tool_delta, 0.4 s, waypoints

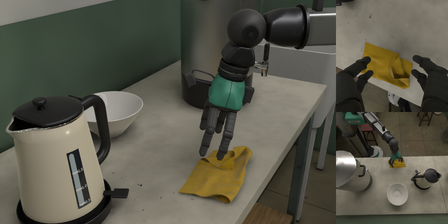R 85 400 676, -24 97 1, 9 1 100, 93, tips 18 -55 147, 18 55 147, -18 55 146, -18 -54 147. Camera 479, -1 44 90, 100 3 0

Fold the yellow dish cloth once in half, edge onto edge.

R489500544500500500501t500500500i500500500m500500500r500500500
